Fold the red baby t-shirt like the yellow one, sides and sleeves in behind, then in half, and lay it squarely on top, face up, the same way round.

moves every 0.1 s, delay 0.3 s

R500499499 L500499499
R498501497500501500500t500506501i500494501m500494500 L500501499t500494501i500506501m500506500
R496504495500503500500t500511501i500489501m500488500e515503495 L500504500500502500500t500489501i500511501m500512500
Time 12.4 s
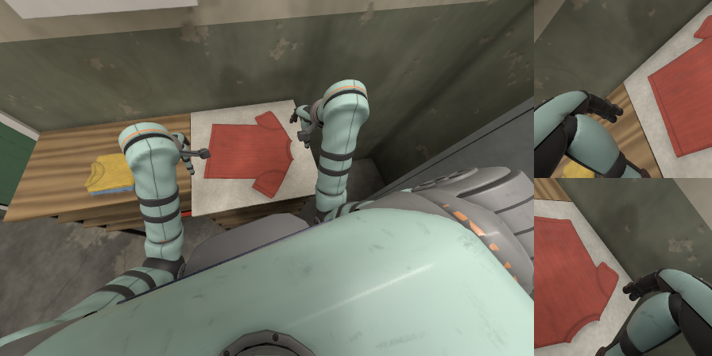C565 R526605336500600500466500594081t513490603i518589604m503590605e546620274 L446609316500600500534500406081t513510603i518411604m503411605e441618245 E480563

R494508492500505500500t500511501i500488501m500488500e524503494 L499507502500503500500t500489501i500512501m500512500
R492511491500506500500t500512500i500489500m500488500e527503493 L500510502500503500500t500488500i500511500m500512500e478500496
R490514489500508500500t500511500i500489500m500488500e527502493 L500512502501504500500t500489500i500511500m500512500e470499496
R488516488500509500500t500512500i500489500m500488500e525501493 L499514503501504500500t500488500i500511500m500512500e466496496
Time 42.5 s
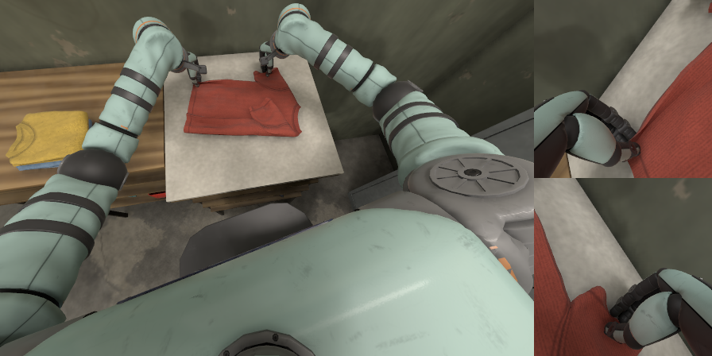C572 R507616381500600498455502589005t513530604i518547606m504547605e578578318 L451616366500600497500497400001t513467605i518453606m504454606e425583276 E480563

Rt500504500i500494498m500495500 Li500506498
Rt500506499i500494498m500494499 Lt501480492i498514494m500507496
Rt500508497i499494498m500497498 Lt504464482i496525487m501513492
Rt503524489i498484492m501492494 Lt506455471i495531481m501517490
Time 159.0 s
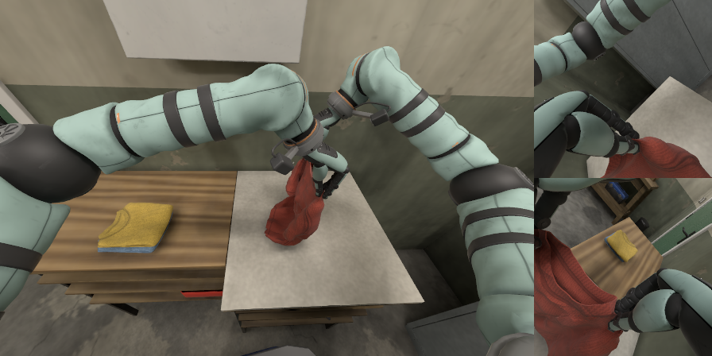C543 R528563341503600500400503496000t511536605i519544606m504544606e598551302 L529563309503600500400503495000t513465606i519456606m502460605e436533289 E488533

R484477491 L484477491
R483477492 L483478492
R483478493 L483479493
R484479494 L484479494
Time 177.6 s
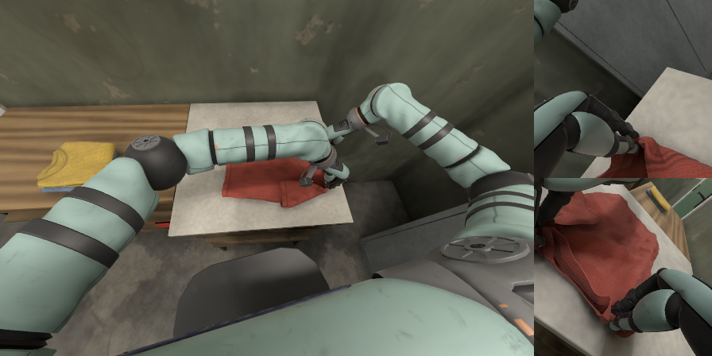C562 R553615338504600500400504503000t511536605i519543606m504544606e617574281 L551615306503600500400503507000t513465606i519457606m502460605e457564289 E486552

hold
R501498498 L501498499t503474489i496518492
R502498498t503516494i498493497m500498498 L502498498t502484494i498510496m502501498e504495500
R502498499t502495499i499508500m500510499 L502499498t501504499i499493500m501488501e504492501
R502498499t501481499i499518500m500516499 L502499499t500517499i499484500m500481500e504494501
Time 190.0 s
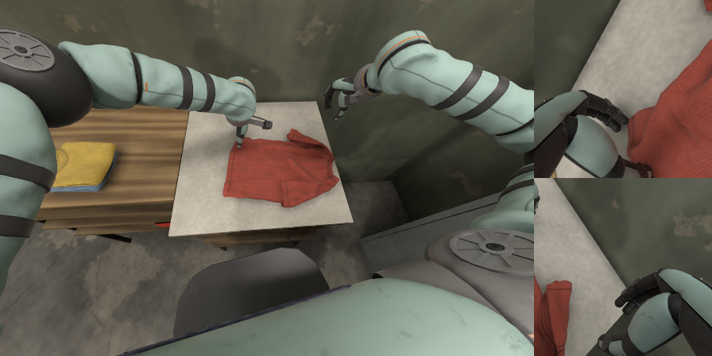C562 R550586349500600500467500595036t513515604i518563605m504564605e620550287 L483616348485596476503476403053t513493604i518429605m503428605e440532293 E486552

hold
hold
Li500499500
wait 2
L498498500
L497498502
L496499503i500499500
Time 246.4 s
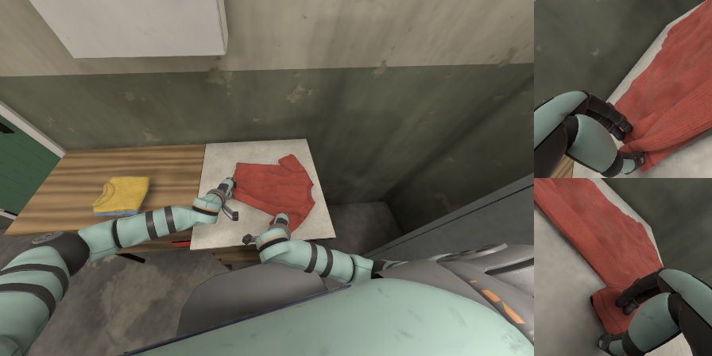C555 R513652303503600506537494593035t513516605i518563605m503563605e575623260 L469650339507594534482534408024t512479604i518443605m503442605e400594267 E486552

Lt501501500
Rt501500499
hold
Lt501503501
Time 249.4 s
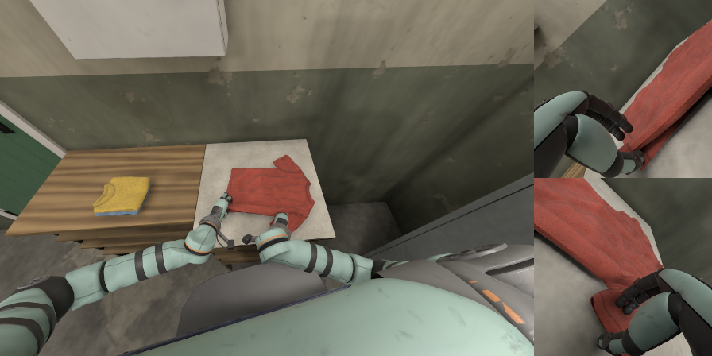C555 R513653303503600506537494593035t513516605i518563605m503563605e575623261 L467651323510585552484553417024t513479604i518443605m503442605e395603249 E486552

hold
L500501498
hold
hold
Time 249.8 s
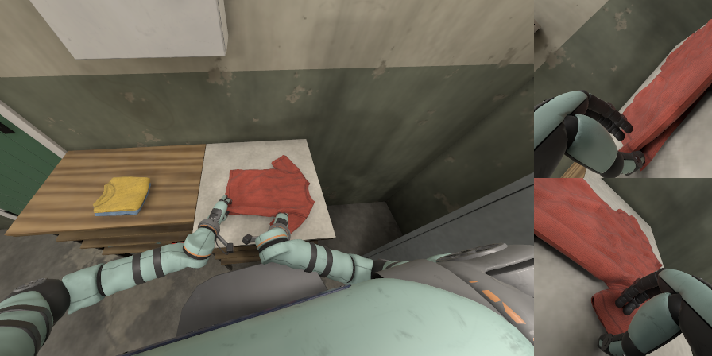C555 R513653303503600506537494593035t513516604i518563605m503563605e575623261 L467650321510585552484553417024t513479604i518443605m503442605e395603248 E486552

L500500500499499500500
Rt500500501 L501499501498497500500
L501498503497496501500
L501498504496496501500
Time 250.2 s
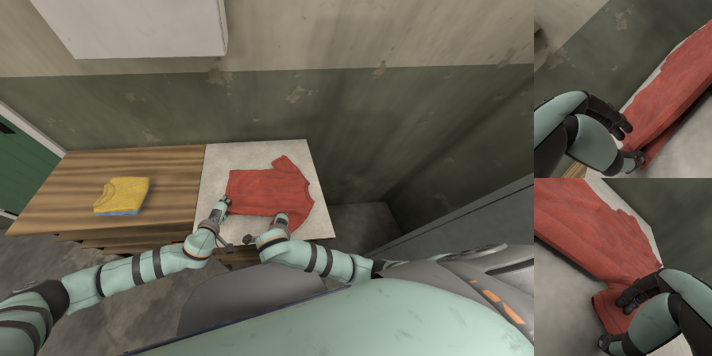C555 R513653303503600506537494593035t513515604i518563605m503563605e575623261 L467650321510585552484553417024t513479605i518443605m503442605e395603248 E486552

L501499505496497501500t500506500
Rt500499500 L502499505496497501500
L501500505496497500500t500502500
L501501504497498500500t500501500
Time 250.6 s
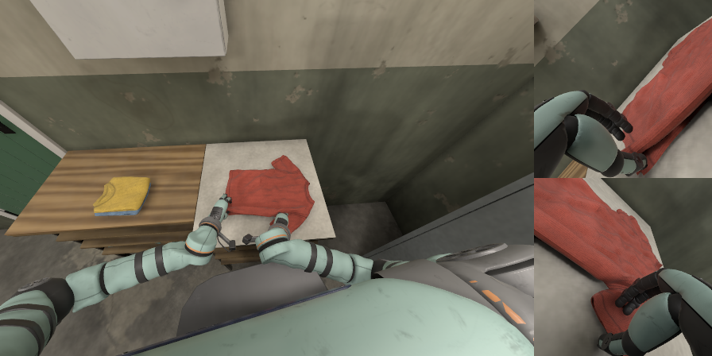C555 R513653303503600506537494593035t513516605i518563605m503563605e575623261 L467650323507587549489549414028t512483605i518443605m503442605e397604250 E486552

L501500502t500499500
L501500501499500500500t500498500
Lt501497500
Lt501497500
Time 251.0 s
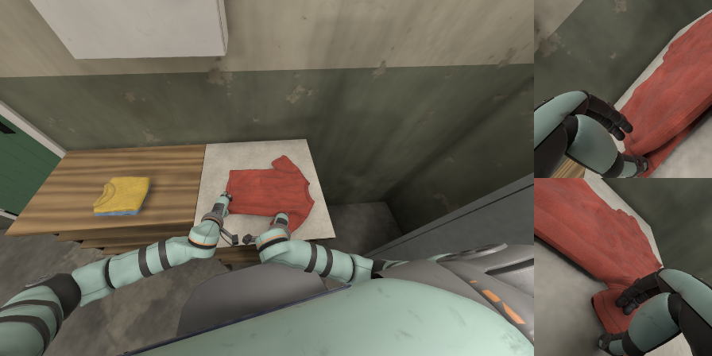C555 R513653303503600506537494593035t513516605i518563605m503563605e575623261 L467650324505589544491545411029t512484605i518443605m503442605e398604251 E486552

Lt501497500
L500499499
hold
Rt500501500 Lt500498499
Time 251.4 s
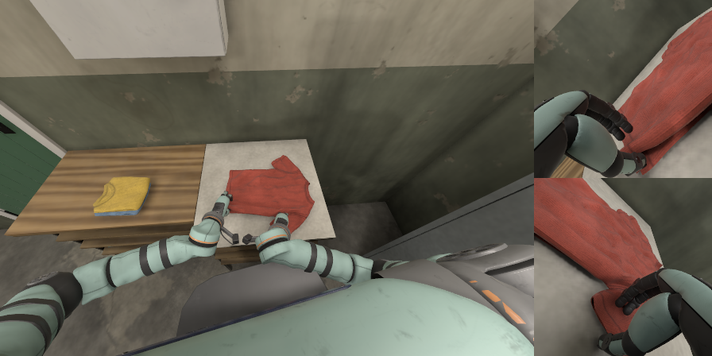C555 R513653303503600506537494593035t513515605i518563605m503563605e575623260 L467650324505590544491544411025t513480605i518443605m503442605e398604251 E486552

R501500500t500505500i500496501m500496501 Lt500494499i500505500m500505500
R501500501 L500499499499500501500
R501500502t500506500i500495500m500495500 L500499498t500496500i500505500m500505500
R502500502t500506500i500493500m500494500 L501499498498500500500t500497500i500505500m500505500
R502500502i500493500m500494500 Lt500497500i500505500m500505500
R502500502500500500500t500506500i500494500m500495500 L500499499499500500500t500497500i500505500m500505500
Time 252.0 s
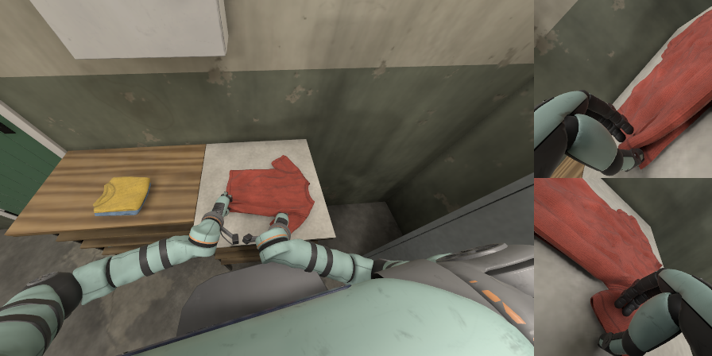C555 R513653304503600506537494593030t512518605i518560606m503560606e575623261 L467650324504590543491543410016t513475604i518447605m503446605e398604251 E486552

R502500502t500506500i500493500m500494500 L500499498498500500500t500497500i500506500m500505500
R501500502t500506500i500493500m500494500 Lt500497500i500506500m500505500
R501500502500500500500t500506500i500493500m500494500 L501499498498500500500t500496500i500506500m500505500
R502500502t500507499i500493499m500494499 Li500506499m500505500
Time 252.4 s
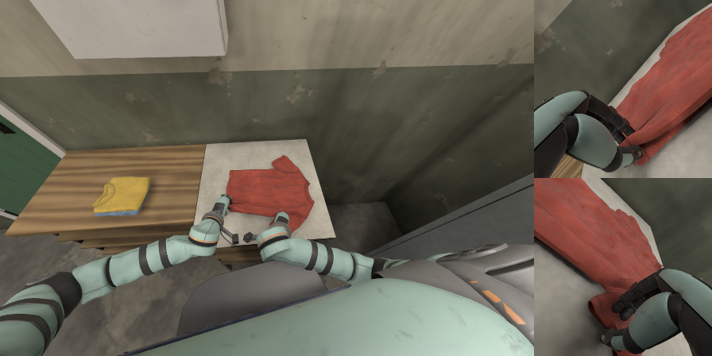C555 R514653305503600506537494593018t513523605i518553606m503554605e575623261 L467651324504591541491541409007t513472604i518452606m503452605e398604251 E486552

R502500502t500507500i500493499m500494500 L500498498499500501500t499495500i500506498m500506500
R501499501499500500500t500506500i500494499m500495500 L500499498498500501500m500506499e498497504
R501499501t500506500i500494499m500495500 L500499498498500500500t500495499i500503499m500503499
R502500502t500508499m500494499 L500499498498500500500t501488496i499508497m501504497
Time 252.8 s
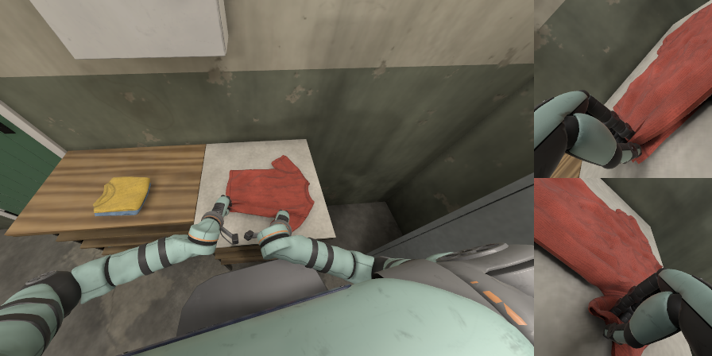C555 R514653306503600505537494593004t513529605i518545606m503546605e576623262 L467651323504592538491539408001t513470605i518457606m503457606e398604252 E486552

R502500502t501507498i500497499m500498499 L500499498t502481493i498513495m501507496
R502500501t501516495i499492497m500496498 L500499498499500500500t502476490i497516492m501509495
R502500501t502523491i498487494m501494496 L501500498
Rt503526489i497484493m501492496 L501499499499500500500
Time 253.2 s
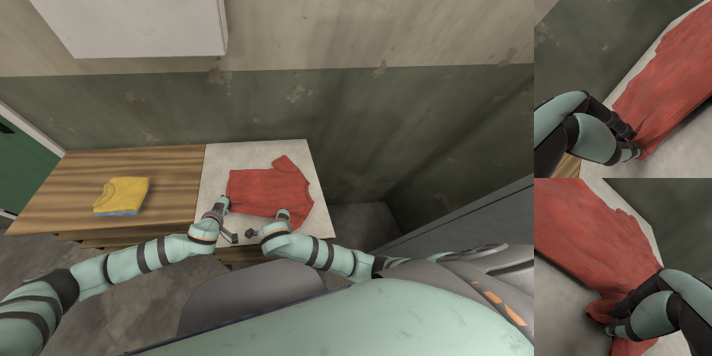C555 R515653307502600504537495593000t512530606i518542606m503542606e576622263 L467651322504593536491536407000t513470605i519459605m503458606e397603253 E486552

hold
hold
hold
R500499499t503526489
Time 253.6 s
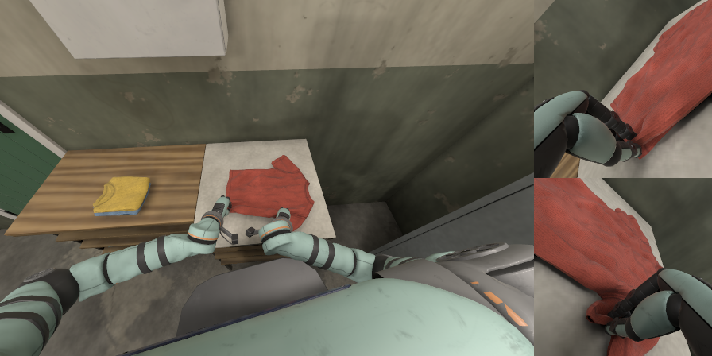C555 R515653307503600504537495593000t512531606i518542605m503542605e576622263 L467651322504594534491534407000t513469605i518459605m502461605e397603253 E486552

R500498498 L500498498
R501496497500499500500e503499502 L500497498499500501500
R501493496500498501500 L500496497497499501500
R502492496500498501500 L500495497497499500500
R502491497499498500500 L500494497497499500500
R501490497499498500500 L500494497497499501500
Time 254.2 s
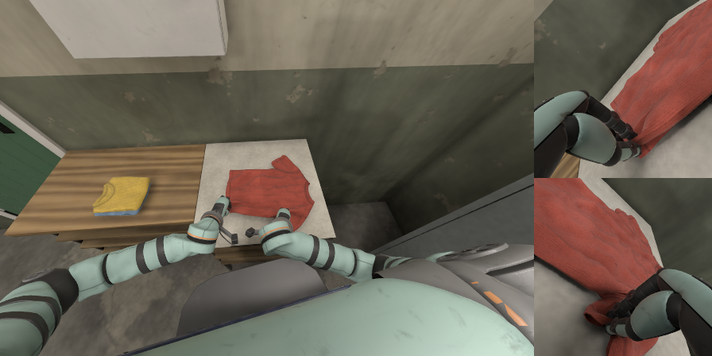C555 R515652307502600504536495593000t512532606i519541605m503542606e577622263 L467651321503594533491533406000t513469605i518459605m502461605e397602253 E486552

R501489497500497500500 L500494497496499501500
R501488498500497500500 L500494498496499500500
R501487500499496501500 L500494499496499500500
R501485502499495501500 L500493499496499501500
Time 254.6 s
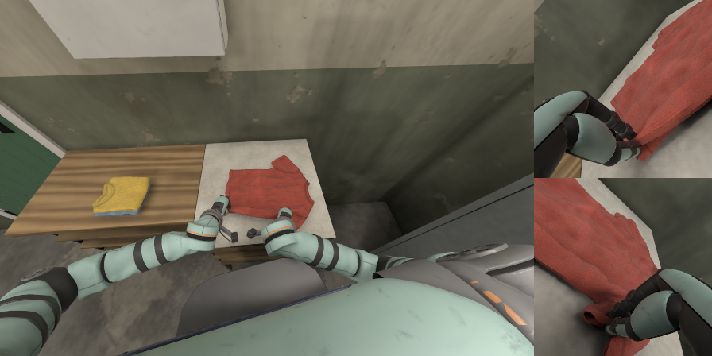C555 R515648306501600504533496594000t512532606i519541605m503542606e577622262 L466649320502596528492528404000t513469605i518459605m502461605e397602253 E486552

R502484504499495500500e502498507 L500493500495498501500
R503483506499495500500 L499494500495498500500
R503484508499494500500 L500494500496499500500
R502485509499494500500 L500493500496499500500
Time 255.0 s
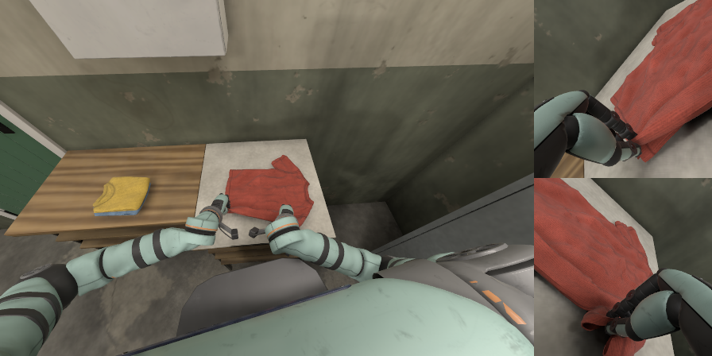C555 R516642306500600502527498596000t512532606i519541605m503542606e578622263 L466646320501598522494522403000t513469605i519459605m502461605e397601255 E486552

R502486509499494500500 L500493500496499500500
R502487509499494500500 L500494501496499501500
R501489510499495500500 L500495501496499501500
R501490510499495500500e504494515 L500495502496499500500
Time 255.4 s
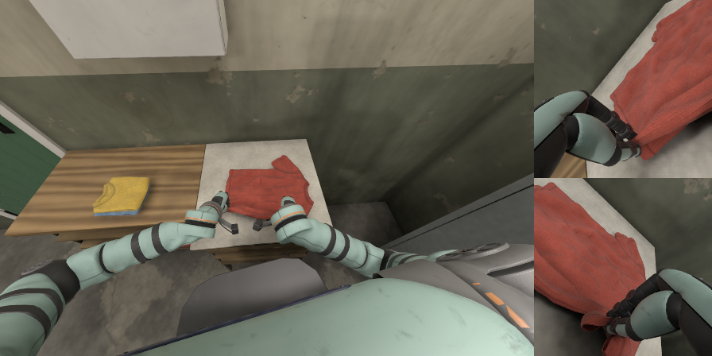C555 R517636310500600500518500598000t512532606i519541605m503542605e579620267 L466644320501599515496515401000t513469605i519459605m502461605e398600257 E486552

R501491509499495500500 L499495503497499500500
R501492509499495501500 L500495503497499500500
R501493508499496501500 L500496502497500500500e500495507
R501494507499496500500 L500496502498500500500e500495507
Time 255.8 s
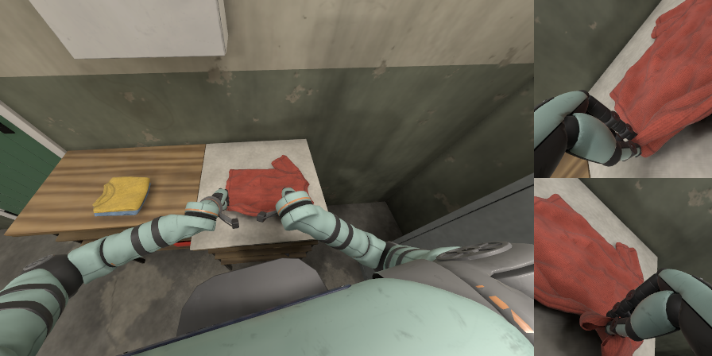C555 R517631315500600499510501600000t512532606i519541605m503541605e580618273 L466642321500600509497509400000t513469605i519459605m503461605e399599259 E486552

R500496506499497500500 L500496502498499500500
R500496505500498500500 L500497501
hold
hold
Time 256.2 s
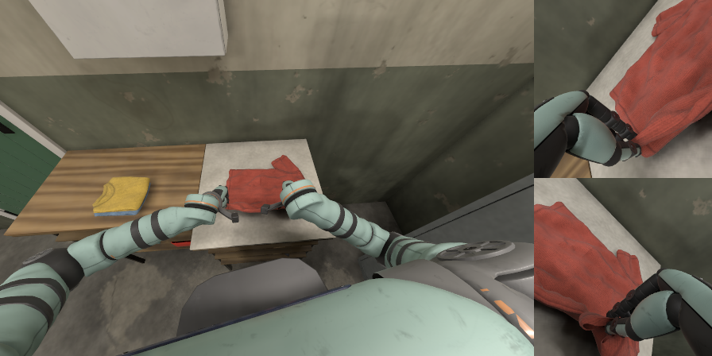C555 R518629318500600497503503600000t512532606i519541605m503541605e581616276 L466641322500600505498505400000t513469605i519459605m503461605e399598262 E486552

hold
hold
hold
R500499502499499500500 L500499501499500500500
R500499505499498500500 L500499502498500500500
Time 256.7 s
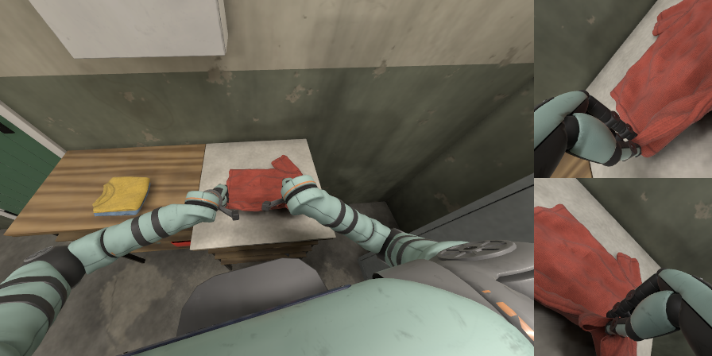C555 R518629319500600497502503600000t512532606i519541605m503541605e582616277 L466641322500600504498504400000t513469605i519459605m503461605e399597262 E486552

R501500506499497500500 L500498503498500500500
R501500507499496500500 L501498504498500500500
R500500509498496500500 L501499504498500500500
R500501510498495500500 L500499505497500500500
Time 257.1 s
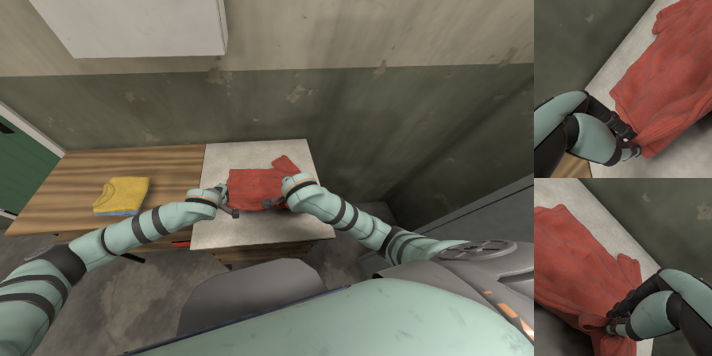C555 R518629321500600495499505600000t512532606i519541605m503541605e583614279 L466641323500600502498502400000t513469605i519459605m503461605e399597263 E486552

R500502511498495500500 L500499506497500500500
R501502512498495500500e508488512 L500499506497500500500
R501503512498494500500 L500499506496500500500
R500504513497494500500 L500500507496500500500
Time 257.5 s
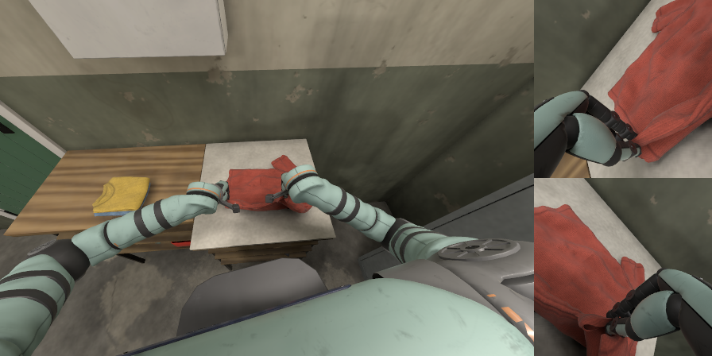C555 R518630326501600492492508599000t512532606i519541605m503541605e585611284 L466641326500600497498497400000t513469605i519459605m503461605e401596265 E486552

R500506514497494500500 L500501507497500500500
R500507514498493500500 L500501507497500500500
R501508513498493500500 L500502508497500500500
R500509513497494500500 L500502508498500500500
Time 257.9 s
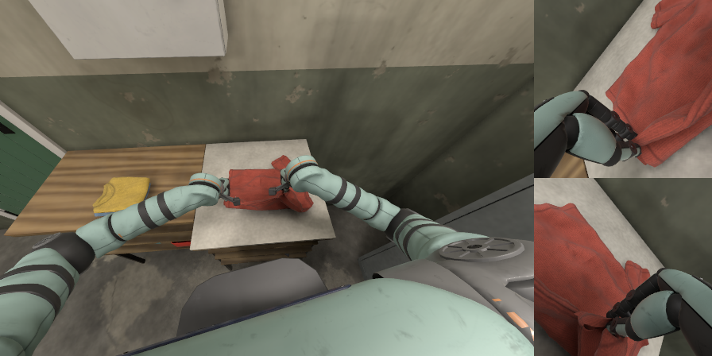C555 R518633332502599488483512598000t512532606i519541605m503541605e588607288 L466642329500600492498492400000t513469605i519459605m503461605e402594268 E486552

R499510512497494500500 L500502507498500500500
R500510510498494499500 L500503506498500500500
R500510509499494499500 L500504505498500500500
R499510508499495500500 L500504505
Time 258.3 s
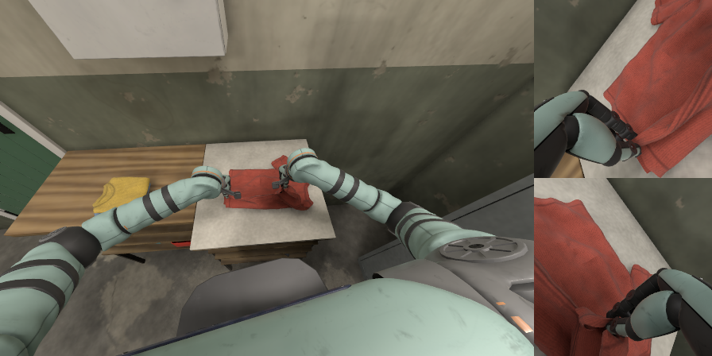C555 R518638338504599484473517595000t512532606i519541605m503541605e589604291 L466644333500599487498487401000t513469605i519459605m503461605e405593271 E486552

R500510507499495500500 L500503505499500500500
R500509506499496500500 L500504504
R500508505500497500500 L500504503499500500500
R499507503500497499500 L500503502
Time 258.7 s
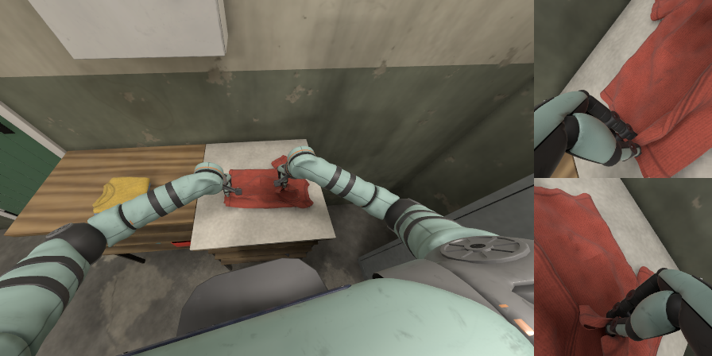C555 R518643342506598482465519592000t512532606i519541605m503541605e588603292 L466646335500599485498485401000t513469605i519459605m503461605e407593273 E486552

R499506502499497499500 L499502502
R499505502499497500500 L500502501500500500500
hold
R500499499 L500499500
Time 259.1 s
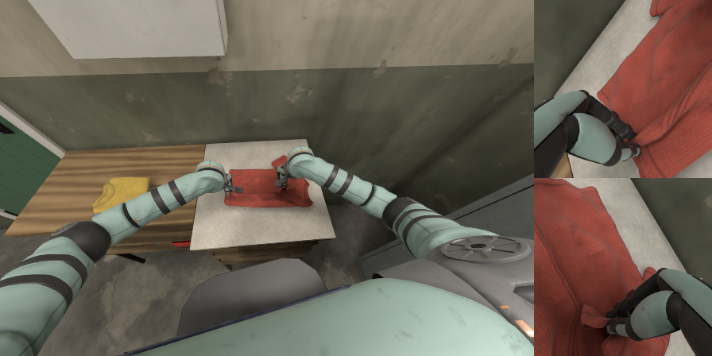C555 R518647344508598481461521590000t512532606i519541605m503541605e587603293 L466648337500599483498483401000t513469605i519459605m503461605e408594273 E486552

hold
L499498499
hold
R500496497501501500500 L500497497
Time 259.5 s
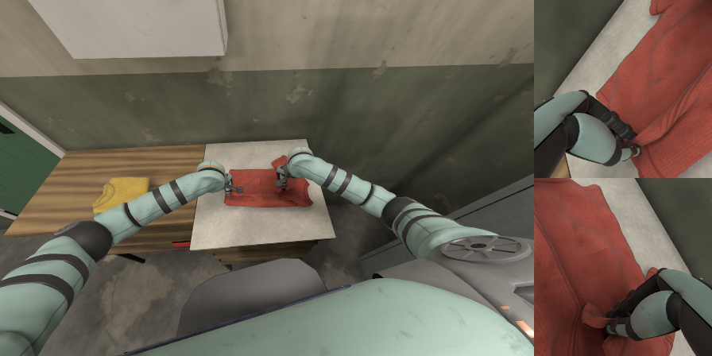C555 R518648345508598481460521589000t512532606i519541605m503541605e587603293 L466649337499599483498483401000t513469605i519459605m503461605e409594273 E486552

R500493495 L500496495501500500500
R500490494501501501500 L499495494502500500500
R500489493502502501500 L500494493502500500500
R500489491 L500494492502500500500
R501490490502502500500 L500494491503500500500
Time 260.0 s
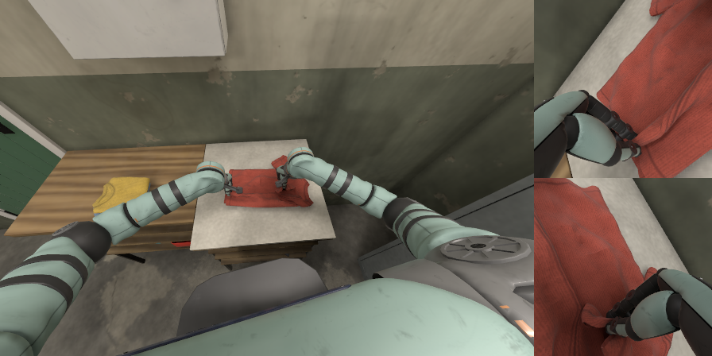C555 R518646344508598482461520590000t512532606i519541605m503541605e588603292 L466648336499599484498484401000t513469605i519459605m503461605e407594272 E486552

R500492489502502501500 L499496490503500500500
R500493488501502501500 L500497489502500500500
R500495487 L500498487e494500496
R500497486 L499499486
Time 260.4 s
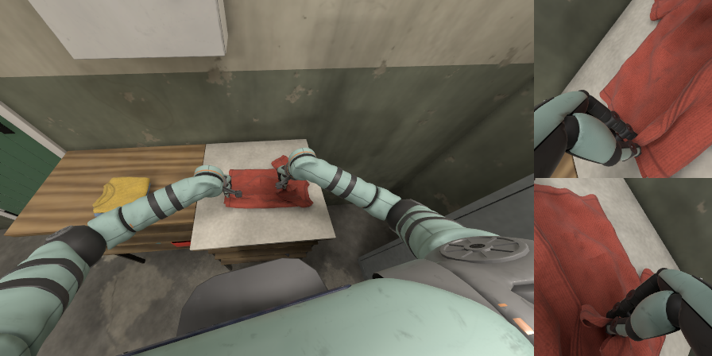C555 R518642340506599484464517592000t512532606i519541605m503541605e590604291 L466646333499599488498488401000t513469605i519459605m503461605e405595270 E486552

R500498488 L499500489
R500499491 L500501492
R500501496499499499500 L500501496498500500500
R500504501498498499500 L500501499497500500500
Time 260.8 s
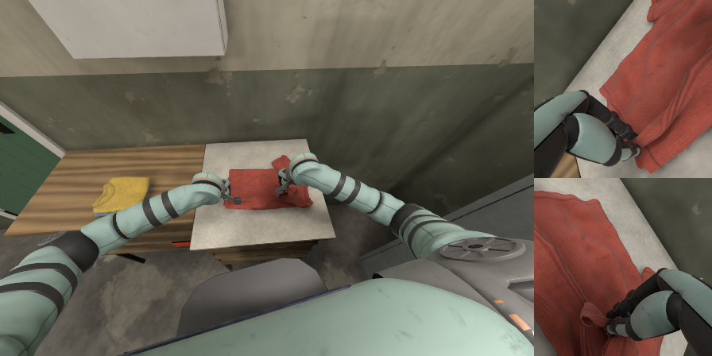C555 R518641335505599485465516592000t512532606i519541605m503541605e591605288 L466646328499599490498490401000t513469605i519459605m503461605e403595268 E486552

R500506504498497499500 L500502501497500500500
R500508506 L500503502
R500509507499499500500 L500503502498500500500
R500508507499498500500 L500502502498500500500
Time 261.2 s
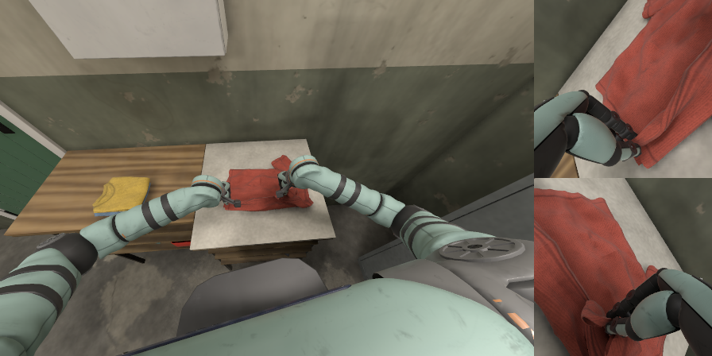C555 R518642334507598483463518591000t512532606i519541605m503541605e591605289 L466647327499599487498487401000t513469605i519459605m503461605e403595268 E486552

R500507506499498499500 L500502502
R500505506 L500502502499500500500
R500502503
R500500500
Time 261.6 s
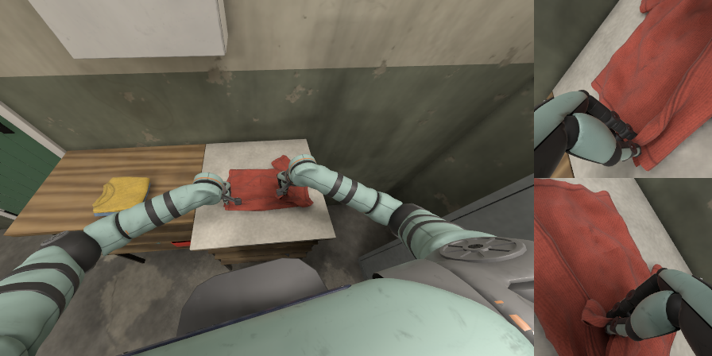C555 R518647337508598481460520590000t512532606i519541605m503541605e590605290 L466649328499599484498484401000t513469605i519459605m503461605e404595269 E486552

hold
hold
R499498500502500501500 L500498500502500500500i497515493m501505497
R499498501504500502500t502515494i498494497m500501498 L500498501504500500500t501487494i499506497m501498499
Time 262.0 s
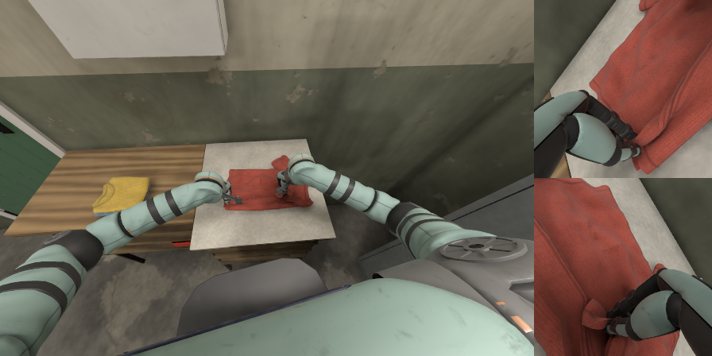C555 R518648339509598481460521589000t512532606i519541605m503541605e589605290 L466649329499599483498483401000t513469605i519459605m503461605e405595269 E486552

R499498501505500503500t501496499i500513502m500514501 L500498501505500500500t500505499i500488501m500484501
R499498501505500503500t501482499i500521501m500520500 L500498501506500500500t500517499i500479501m500478501
R499498500505500502500t501478499i499523499m500517499 L500498501506500500500t500521500i500476500m501479500
R499499500506500502500m500515499 L499498501505500500500t500516500i499483499m501484500
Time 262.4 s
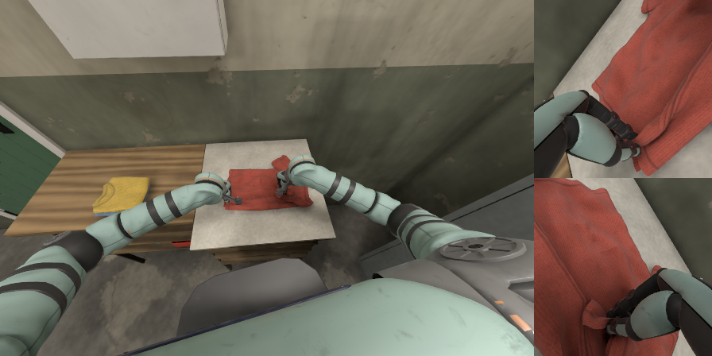C555 R518648340506599486460515590000t512533605i519544606m503545605e590605289 L466649329499599488498488401000t513469604i519457605m503457604e405596268 E486552

R499499501506500502500t500492500m500508500 L500499501505500499500t500507500i499492499
R499498501505500502500i500502500 L500499501505500499500m500496500
R499498501505500502500 L500498501505500500500m500499500
R499498501505500503500 L500498501505500500500
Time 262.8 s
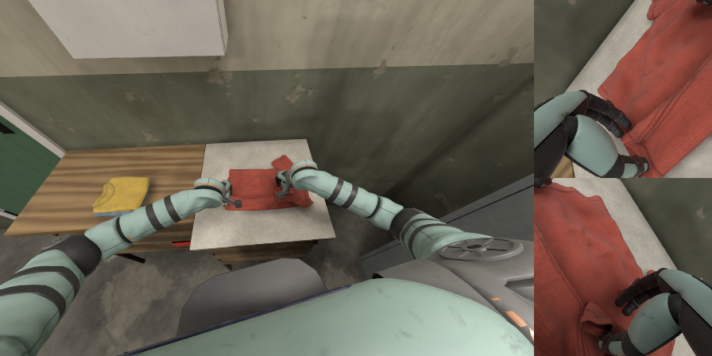C555 R518648341503600494459506591041t513512604i518566605m503565605e591606286 L466649331500600496498496400040t513487604i518434605m503435605e404597267 E486552

R499499501505500503500 L500498501505500500500
R499499501506500502500 L500498501505500500500
R498498500506500502500 L500499501505500500500
R498498500505500502500 L500499501506500500500
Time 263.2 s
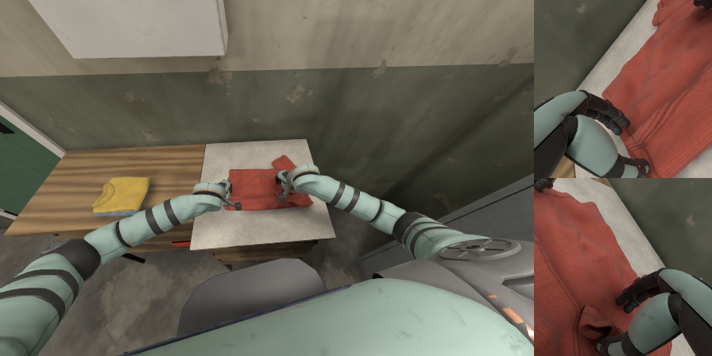C555 R517648342499600502459498591042t513512605i518566605m503566605e592607284 L466649332500600503498503400042t513488604i518434605m503434605e403598265 E486552

R499499501505500503500 L500498501506500500500
R499499501505500503500 L500498501505500500500
hold
R500499499501500500500
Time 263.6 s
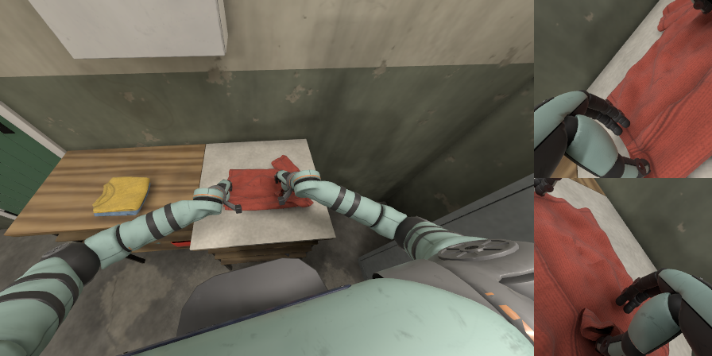C555 R516648343495599510460489591042t513512605i518566605m503566605e593608281 L466649333500599512498512401042t513488604i518434605m503434605e403600263 E486552

hold
hold
hold
R500498499
hold
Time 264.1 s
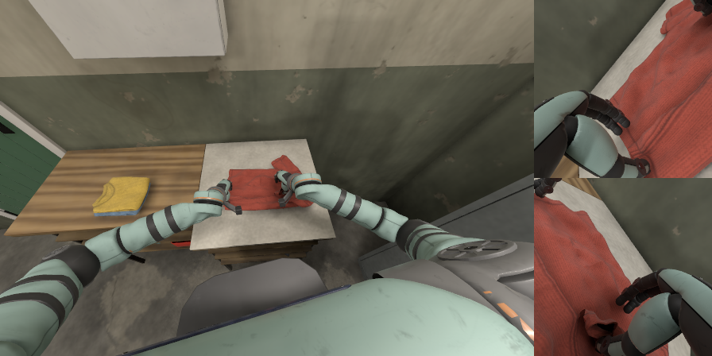C555 R516648343494599512460486590042t513512605i518566605m503566605e593609280 L466649333500599514498514401042t513488604i518434605m503434605e403600263 E486552

R500498501501500500500 L500499500501500500500
R499499503502500501500 L500499502502500500500
R499499505502500501500 L500499504503500500500
R499499505502500501500 L500499505503500500500
R499499506503500501500 L500499506503500500500
R498499507503500501500 L500499506504500500500
R498499508502500501500 L500499507
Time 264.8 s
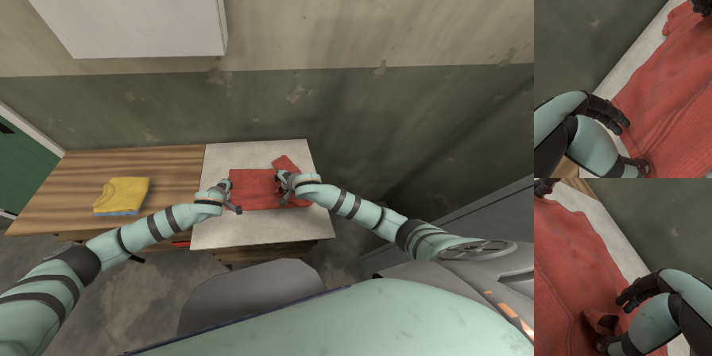C555 R516648345493599515460484590042t513512605i518566605m503566605e593609281 L466649335500599517498517401042t513488604i518434605m503434605e404600263 E486552

R498499508502500501500 L500499508
R497499508 L500499508e502495507
R497499508 L500499507e502495507
R498499507 L500498506
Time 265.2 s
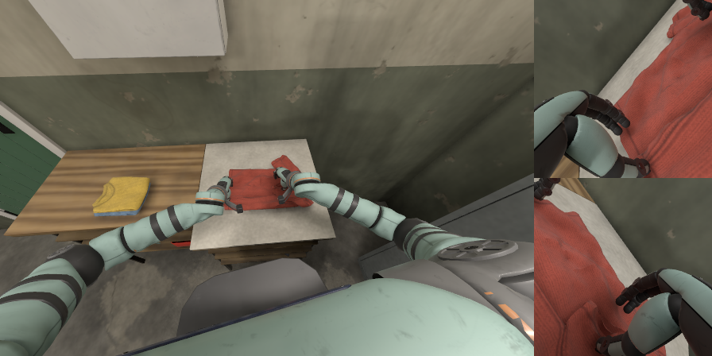C555 R515648349492598518460480589042t513512605i518566605m503566605e592609282 L466649339500598521498521402042t513488604i518434605m503434605e405600264 E486552

R498498506 L500499505
R498498504 L500499504
R499499503 L500498503
hold
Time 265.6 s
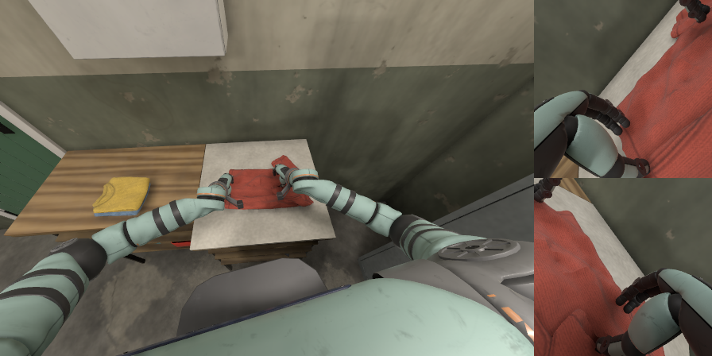C555 R514649353491598519460479589042t513512605i518566605m503566605e590608284 L466649342500598521498521402042t513488604i518434605m503434605e406599266 E486552

hold
R499498499
hold
hold
